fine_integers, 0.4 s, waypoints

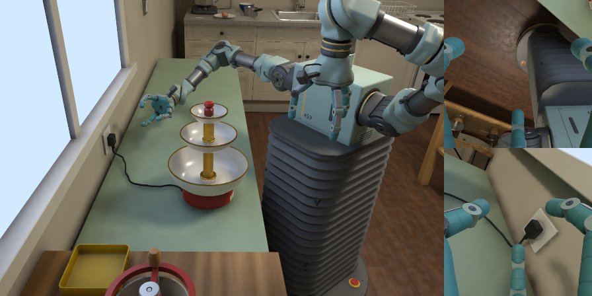R 517 -453 149, 87 50 0, 50 -86 3, 70, tips 0 -43 147, 37 21 146, -37 22 147. L 413 238 381, 0 0 -100, 48 -88 0, 124, tips 0 70 146, 61 -35 147, -61 -35 146. Base. Camera 1057 696 733, -53 -68 -50, -80 60 3
51713,-45311,14860,-19312,-5514,-19427,6963,0,-4297,14655,3690,2116,14636,-3707,2166,14652,41331,23838,38142,30447,7734,20,12414,0,6982,14639,6103,-3504,14668,-6057,-3512,14625,0,0,0

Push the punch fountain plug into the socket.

done
